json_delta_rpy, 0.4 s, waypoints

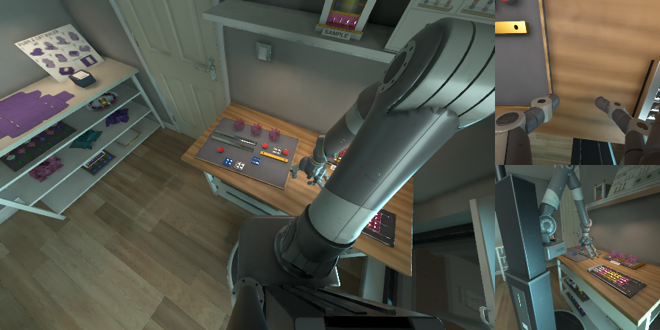R 388 -118 82, 3 5 -100, -43 -90 -5, 58, tips 0 -41 176, 30 125 157, 0 40 178, -30 125 157. Camera 9 157 824, 53 0 -85, 1 -100 0

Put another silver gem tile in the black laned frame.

{"arm": {"position": {"x": 58.1, "y": 134.1, "z": -0.4}, "rotation": {"roll": -0.9, "pitch": 0.4, "yaw": 1.5}, "thumb": {"thumb_x": 0.0, "thumb_y": 0.2, "thumb_z": 0.1}, "index": {"index_x": 0.0, "index_y": -0.5, "index_z": 0.7}, "middle": {"middle_x": 0.0, "middle_y": -0.2, "middle_z": 0.0}, "ring": {"ring_x": 0.0, "ring_y": -0.5, "ring_z": 0.5}}}
